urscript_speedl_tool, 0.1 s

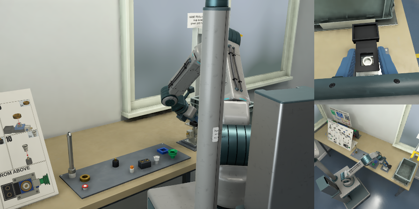R 184 505 1412, 59 66 47, 62 0 -78, 39. Base. Camera 610, 0 29 96, 100 -1 0

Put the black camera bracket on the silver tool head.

speedl(in_tool([-0.044, -0.003, 0.042, 0.00, 0.00, 0.00]), a=5)
rq_move(255)
set_base([0.000, 0.000, 0.00])
